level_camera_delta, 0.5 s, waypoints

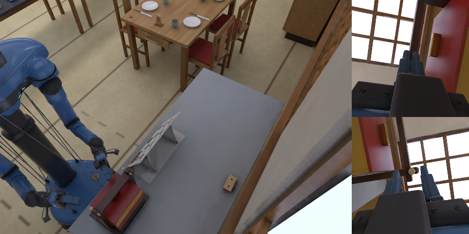R -473 1230 369, 100 0 -6, 0 -100 0, 38. L -346 1235 492, 45 0 -89, 0 100 0, 5. Base. Camera 1531, 0 82 58, 100 0 0

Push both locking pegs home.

R474500508500500500503 L530497543500499499495 B500500500
